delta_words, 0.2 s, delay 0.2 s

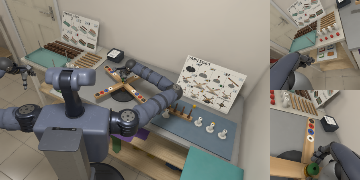R -24 870 1010, 1 100 -1, -33 1 94, 37, tips 14 21 124, 24 73 126, 7 72 125, -10 41 62, -21 38 56. L -581 766 831, 0 100 0, -1 0 -100, 96, tips 15 12 123, 21 -106 124, 4 -106 125, -13 -107 122, -28 -104 102. Base. Camera 1009, 5 69 72, 100 -7 0

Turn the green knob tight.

R away 1 ccw 42 tipleft 1 close 9t501505500i500495500m500496500r500499503l500500503 L right 0 tipaway 0 B500500500
